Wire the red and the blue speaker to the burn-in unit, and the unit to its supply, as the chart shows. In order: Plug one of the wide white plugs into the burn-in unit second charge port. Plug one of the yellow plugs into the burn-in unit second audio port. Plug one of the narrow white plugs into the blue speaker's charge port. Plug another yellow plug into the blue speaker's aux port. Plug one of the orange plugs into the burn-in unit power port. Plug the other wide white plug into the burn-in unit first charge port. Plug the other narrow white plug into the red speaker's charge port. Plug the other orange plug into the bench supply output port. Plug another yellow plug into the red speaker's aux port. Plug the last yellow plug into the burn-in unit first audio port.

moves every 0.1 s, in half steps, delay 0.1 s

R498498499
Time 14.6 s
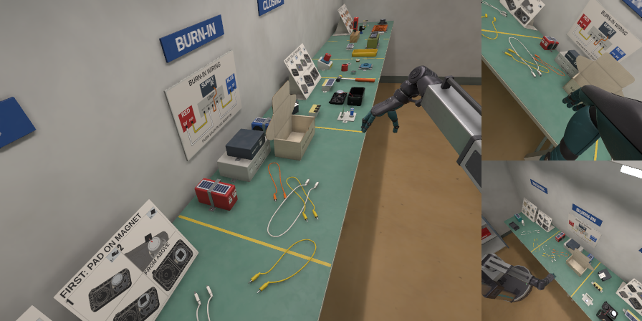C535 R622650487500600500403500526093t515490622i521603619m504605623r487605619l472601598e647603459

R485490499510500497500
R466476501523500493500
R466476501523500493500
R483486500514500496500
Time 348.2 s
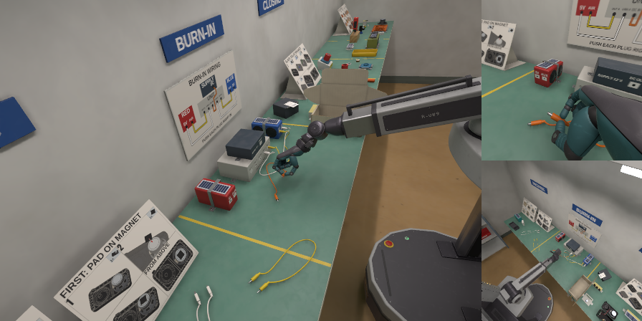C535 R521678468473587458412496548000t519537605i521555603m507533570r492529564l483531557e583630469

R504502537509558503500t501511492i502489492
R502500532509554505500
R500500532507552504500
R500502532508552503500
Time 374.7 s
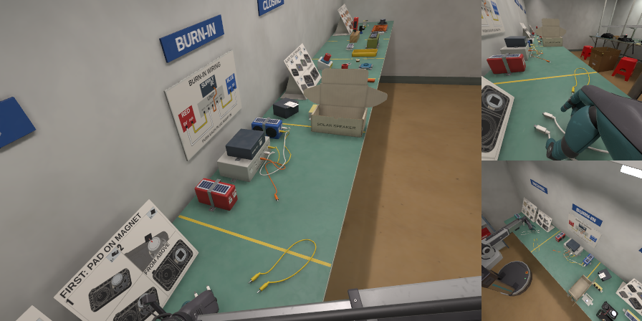C535 R447681342467581548587506549030t515514622i516582623m506536587r492532578l482532570e465635300

R499520502t500505500i500491500
R499506502498500499500t500506500i500491500
Rt500507500
Rt500507499i500494499
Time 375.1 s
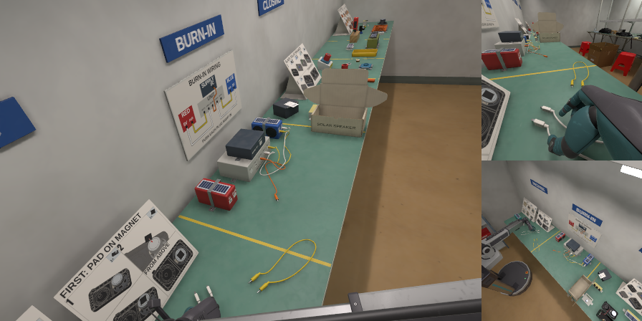C535 R447684342467581548587507548019t515519622i516571623m506536587r492532578l482532570e465637300

Rt500508500
Rt500504500
Rt500504500
Rt500503500i500501501
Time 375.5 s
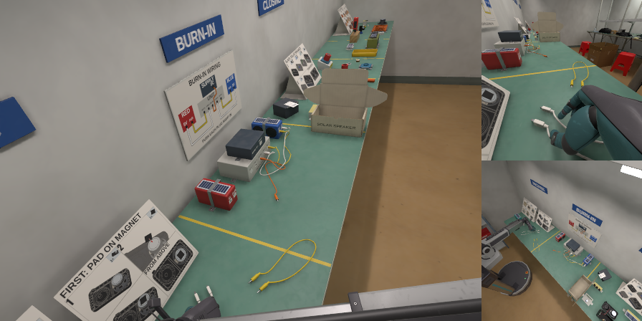C535 R447684342467581548587507548008t515528622i516564622m506536587r492532578l482532570e465637300

hold
hold
R489508520t500507498i500497499m500500499
R481516538t500501500i500499500m500501500
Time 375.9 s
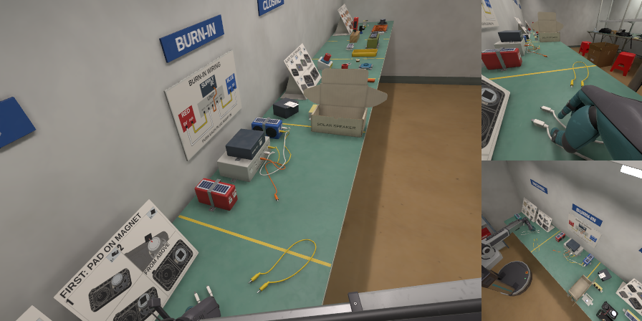C535 R447684343467581548587507548006t515530622i516566623m506536587r492532578l482532570e465637300

R476524545
R478530539
R486530529
R492526516
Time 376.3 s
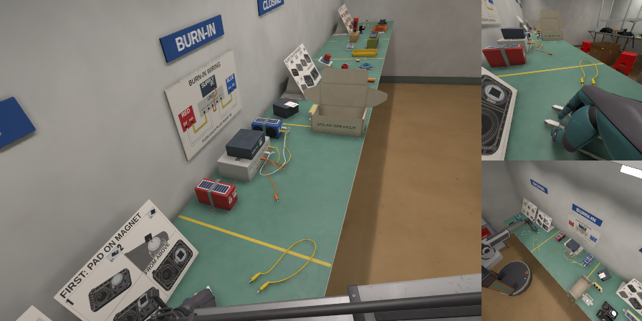C535 R442690351467581548587507548004t515532622i516565623m506537587r492532578l482532570e460641307

R496514507
Rm500499500
hold
Ri499500500
Rt500502500i500498500
Rt499506500i500495499
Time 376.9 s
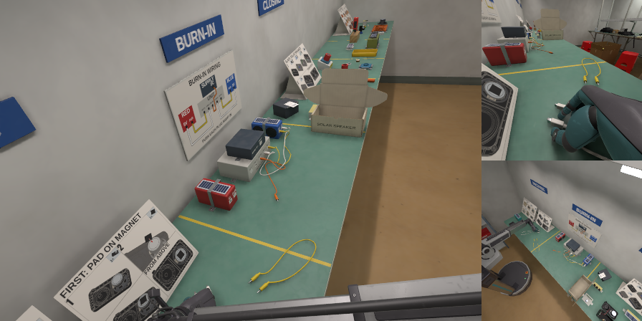C535 R442692352467581548587506548004t515532622i516564623m506536587r492532578l482532570e459644309

Rt500505500
Rt500505499
Rt499505500i500501500
hold
Rt499505500i499508501
